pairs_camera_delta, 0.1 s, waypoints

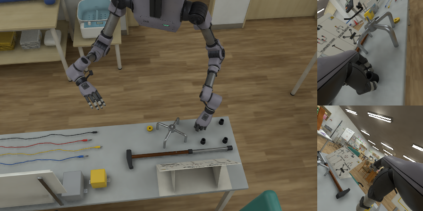R -335 -12 1656, 35 84 42, 52 19 -83, 96, tips 15 -12 123, 26 105 124, 5 106 125, -16 106 122, -40 102 103. L 262 138 1919, -1 58 82, 63 -63 45, 26, tips 15 -25 124, 22 -66 125, 5 -66 125, -11 -40 66, -27 -38 59. Base. Camera 1669, 1 -58 -82

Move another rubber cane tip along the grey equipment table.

R: position x=-1 y=+1 z=+1 rotation rx=+0.2 ry=+0.3 rz=+0.0 thumb thumb_x=+0 thumb_y=+0 thumb_z=+0 index index_x=+0 index_y=+0 index_z=+0 middle middle_x=+0 middle_y=+0 middle_z=+0 ring ring_x=+0 ring_y=+0 ring_z=+0 little little_x=+0 little_y=+0 little_z=+0 | L: position x=+0 y=+0 z=+0 rotation rx=+0.1 ry=+0.1 rz=+0.2 grip=-6 thumb thumb_x=+0 thumb_y=+1 thumb_z=+0 index index_x=+0 index_y=+5 index_z=+0 middle middle_x=+0 middle_y=+5 middle_z=+0 ring ring_x=+0 ring_y=+0 ring_z=+0 little little_x=+0 little_y=+0 little_z=+0 | base forward=+0 left=-1 turn_left=+0.0
